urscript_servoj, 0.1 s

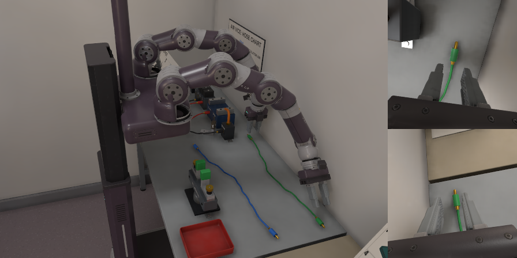R joints 16 71 29 47 -69 44 -47, 515 -472 78, -2 -67 -74, -100 4 -1, 34. L joints -19 72 11 64 -11 35 -65, 528 55 70, 1 11 -99, 100 -4 1, 33. Torso joints 895. Base. Camera -194 -1113 897, 29 80 -53, 94 -33 2
servoj([0.2807, 1.2451, 0.5113, 0.8185, -1.2029, 0.7733, -0.8178]) # right
rq_move(162) # right
servoj([-0.3264, 1.2565, 0.1884, 1.1244, -0.1852, 0.6029, -1.1271]) # left
rq_move(165) # left
set_torso([0.895])
set_base([0.000, 0.000, 0.0000])

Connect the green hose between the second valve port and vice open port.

servoj([0.2834, 1.2472, 0.5204, 0.8168, -1.2169, 0.7583, -0.8059]) # right
servoj([-0.3267, 1.2573, 0.1880, 1.1234, -0.1851, 0.6043, -1.1269]) # left
set_base([0.000, 0.000, 0.0002])
